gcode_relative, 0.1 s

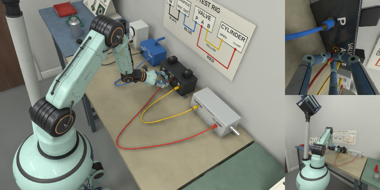R 586 189 49, 89 -15 -43, 26 -61 75, 10, tips 0 -14 145, 8 4 144, -12 11 146. Base. Camera 45 -589 924, 31 61 -73, 90 -43 2

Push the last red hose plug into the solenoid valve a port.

G91 G1 X0.9 Y0.2 Z-0.5 A0.0 B0.0 C0.0 S0.0
M100 (thumb) 0.0 1.4 -0.8
M100 (index) -2.3 -1.2 -1.5
M100 (middle) 2.2 -1.0 -1.5
